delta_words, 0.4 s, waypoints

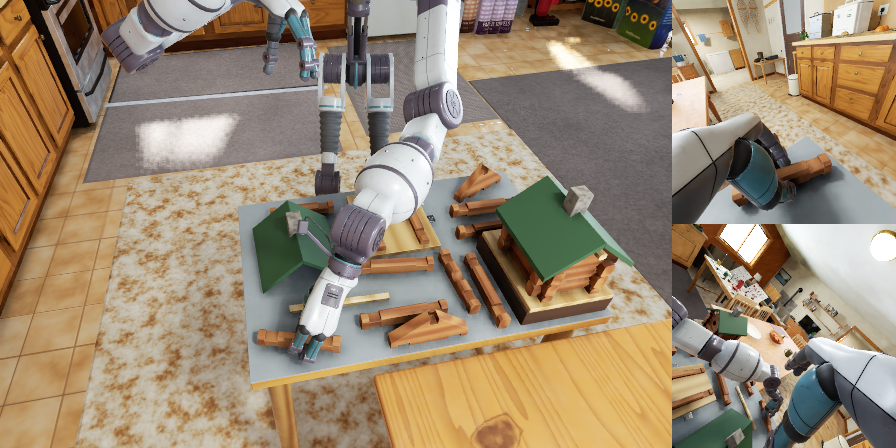R -94 400 856, 3 94 -34, 66 -28 -70, 119, tips 21 -14 152, 30 130 154, 6 130 155. L -72 792 493, -37 93 4, 10 -1 100, 22, tips 21 -36 154, 30 -78 155, 6 -78 155. Base. Camera 823, 0 69 72, 100 0 0

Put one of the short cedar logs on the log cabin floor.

R right 0t500500500i500500500 L right 2 up 29 away 2 close 19t504463485i499524491m500512495
